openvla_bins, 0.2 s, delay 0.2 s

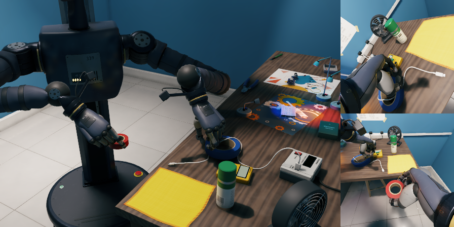R -162 81 1075, 48 56 67, 58 37 -73, 36, tips 14 12 124, 15 81 126, 7 45 62, -10 43 56, -22 42 50. L 111 102 1076, 6 87 49, -53 -39 76, 4, tips 18 -33 107, 18 -61 108, 7 -43 74, -10 -40 66, -22 -39 60. Camera 652, -2 -88 -47

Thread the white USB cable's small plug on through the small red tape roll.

128 128 128 128 128 128 56 128 128 128 128 128 128 128 128 128 128 128 128 128 128 128 130 141 135 129 119 121 12 128 128 128 128 128 128 128 128 128 128 128 128 128 128 128
